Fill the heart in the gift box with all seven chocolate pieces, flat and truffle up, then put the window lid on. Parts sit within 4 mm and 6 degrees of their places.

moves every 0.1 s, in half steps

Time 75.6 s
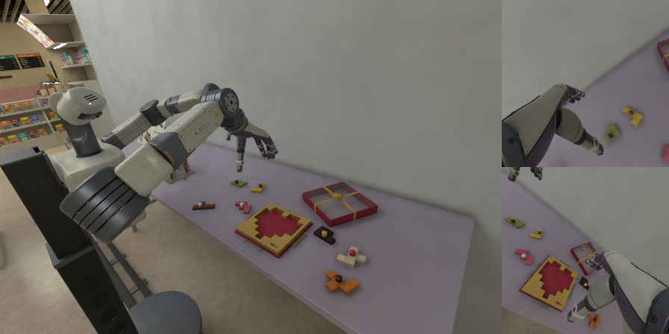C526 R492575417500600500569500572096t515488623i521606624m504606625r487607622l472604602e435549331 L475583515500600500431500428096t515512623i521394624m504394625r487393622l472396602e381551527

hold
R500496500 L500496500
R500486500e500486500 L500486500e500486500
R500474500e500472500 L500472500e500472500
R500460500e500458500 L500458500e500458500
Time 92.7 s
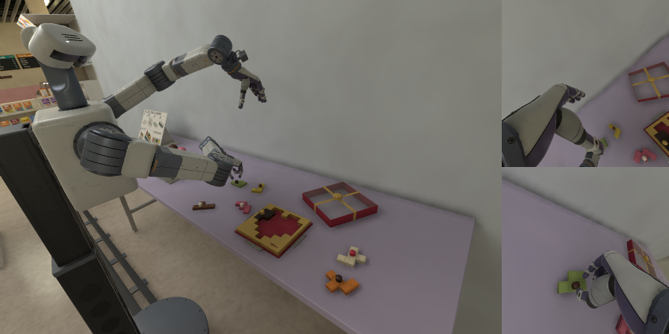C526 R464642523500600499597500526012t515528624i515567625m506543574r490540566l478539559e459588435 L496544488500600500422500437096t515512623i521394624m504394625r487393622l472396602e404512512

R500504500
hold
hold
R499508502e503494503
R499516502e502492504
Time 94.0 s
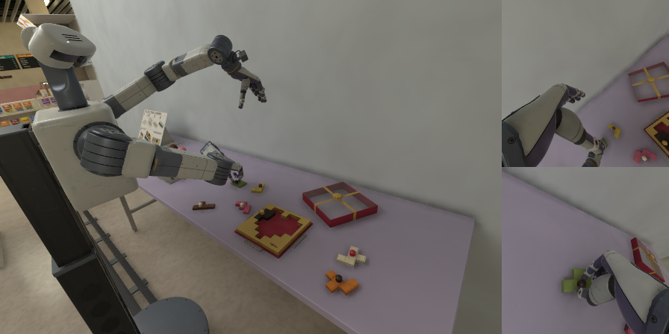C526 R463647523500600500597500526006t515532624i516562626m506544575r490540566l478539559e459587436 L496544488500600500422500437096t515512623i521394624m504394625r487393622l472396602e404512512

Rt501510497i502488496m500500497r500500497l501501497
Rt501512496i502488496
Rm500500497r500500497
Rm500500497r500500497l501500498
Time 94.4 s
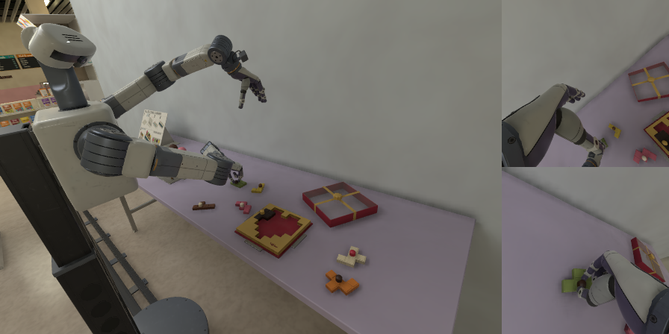C526 R463648523500600500597500526005t515532624i516560625m506544571r490541562l479540556e459587436 L496544488500600500422500437096t515512623i521394624m504394625r487393622l472396602e404512512

Rm500500497l501501498
R500496500m500500497r500500497l500500498
R500488500m500500497r500500497l500500498
R503472497500498500500
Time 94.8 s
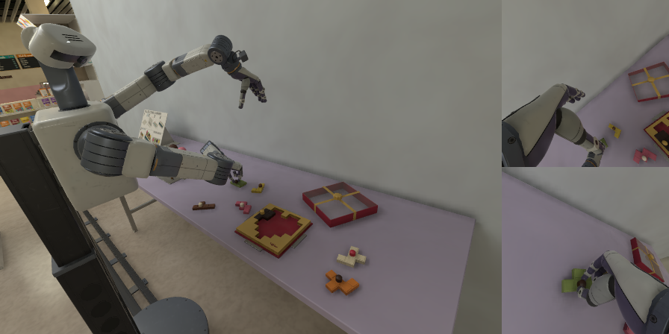C526 R463646523500600500597500526005t515532624i516560625m506544567r490540559l479540554e459587436 L496544488500600500422500437096t515512623i521394624m504394625r487393622l472396602e404512512

R506454492500496500500m500500497r500501497l500501498
R519442471500486500500
R535442440500472500500e574476424
R553456409500460500500m500501497r499501499l500501499e593476383
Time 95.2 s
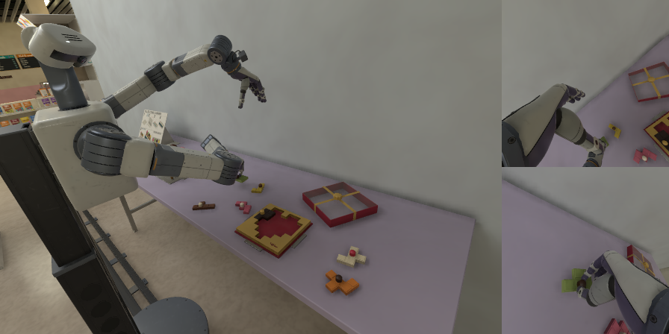C526 R468636516500600500593500538005t515532624i516560625m506544565r490541557l479541552e467584429 L495544489500600500422500437096t515512623i521394624m504394625r487393622l472396602e404512512

R564476389500452500500e593476356
R569492380500446500500e580476340
R570498379499444502500e563468331
R570498379499444502500e547460333
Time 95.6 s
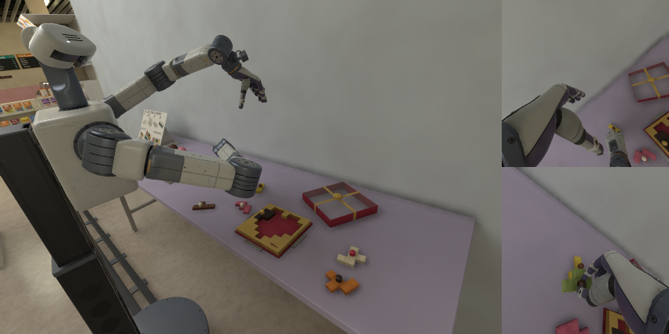C526 R481634493500600500574500567005t515533624i516560625m506545563r490542556l478542551e483579400 L496544488500600500422500437096t515512623i521394624m504394625r487393622l472396602e404512512

R570498379499444502500e530454337
R570500379500444500500e515450345
R572500377502444501500e504438355
R571500382502446501500
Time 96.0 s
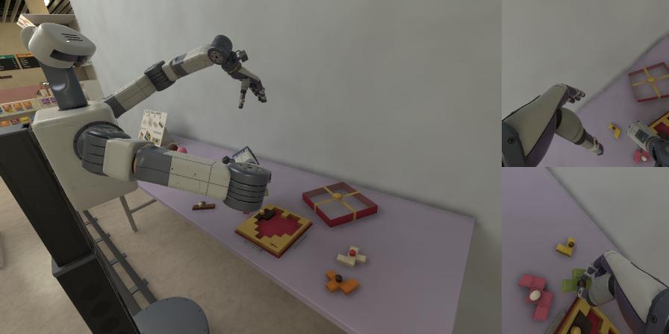C526 R495634470500600500544500590005t515533624i516560625m506545563r490542556l478542551e487569370 L496544488500600500422500437096t515512623i521394624m504394625r487393622l472396602e404512512

R567500389500450500500
R563500394500452500500
R561500400500454500500
R558498403499454502500
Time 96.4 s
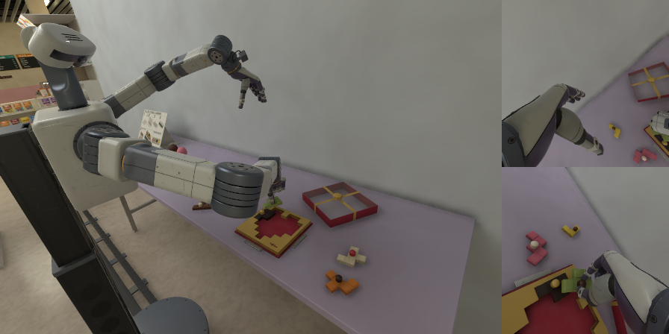C526 R507634450500600500515500599005t515533624i516560625m506545563r490542556l478542551e485560352 L496544489500600500422500437096t515512623i521394624m504394625r487393622l472396602e404512512

R557500401500452500500
R559502398500450500500
R555506403502454501500e490500478
R550506416502458501500
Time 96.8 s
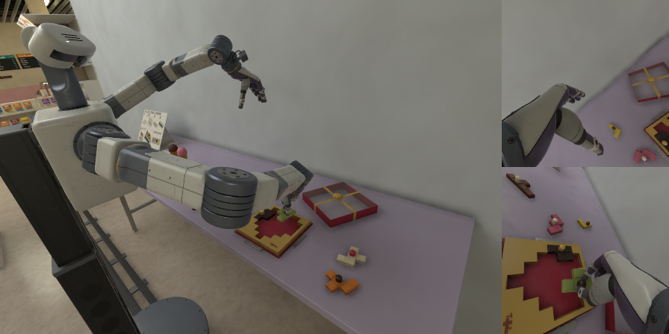C526 R518635431500600500484500599005t515533624i516560625m506545563r490542556l478542551e481559345 L496544488500600500422500437096t515512623i521394624m504394625r487393622l472396602e404512512

R535510440500470500500
R520512464500482500500
R509512484500492500500
R502506494498496499500
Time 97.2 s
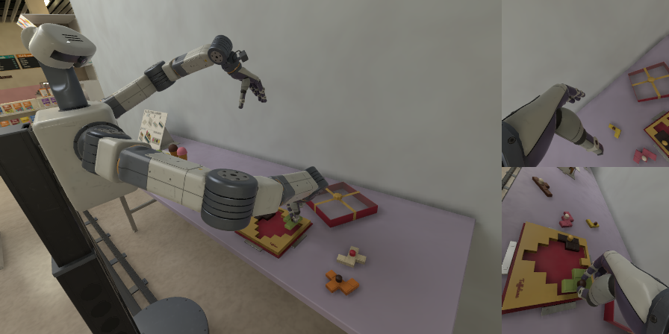C526 R522637424500600501473499596005t515533624i516560625m506545563r490542556l478542551e481560345 L496544488500600500422500437096t515512623i521394624m504394625r487393622l472396602e404512512

hold
hold
R500500500
R500502500
R501510498
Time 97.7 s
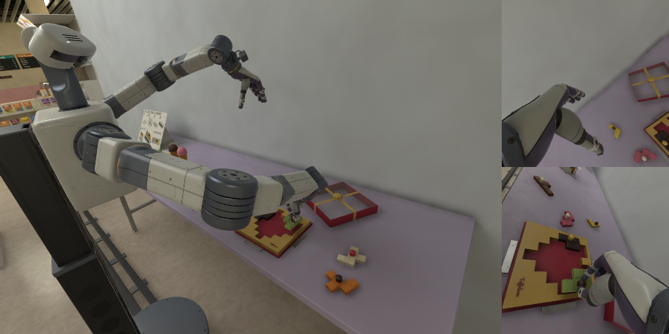C526 R522637424500600500473500596005t515533624i516560625m506545563r490542556l478542551e481560345 L496544488500600500422500437096t515512623i521394624m504394625r487393622l472396602e404512512

R501520498500498500500
R500526500
R502526501
R499524502
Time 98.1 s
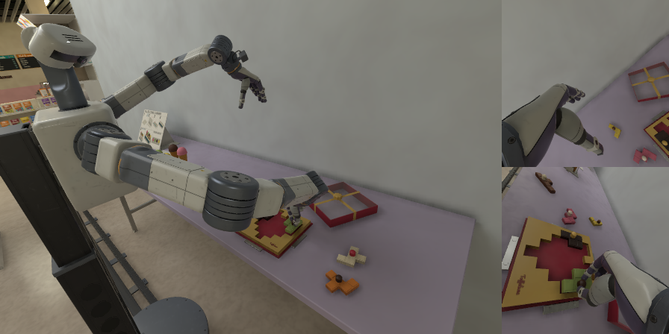C526 R522641424500600500472500596005t515533624i516560625m506545563r490542556l478542551e481562346 L496544488500600500422500437096t515512623i521394624m504394625r487393622l472396602e404512512

R500520500
R500516500
R500514500
R500512500
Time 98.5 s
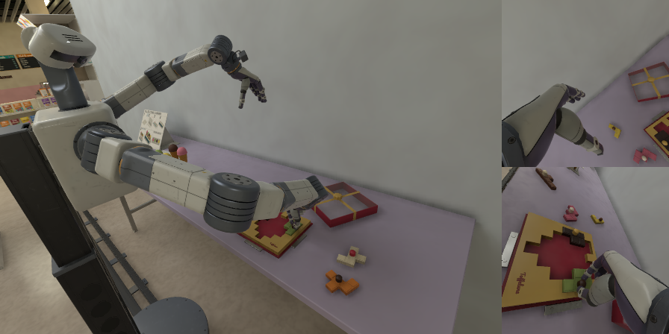C526 R522645424500600500472500596005t515533624i516560625m506545563r490542556l478542551e482564348 L496544488500600500422500437096t515512623i521394624m504394625r487393622l472396602e404512512

R500508500
R500504500
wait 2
Rt501508498i501492498r500501500
Rt500502499i500498499r500501500
Rt500499500i500501500r500499500
Rt500498500i500502500r500499500
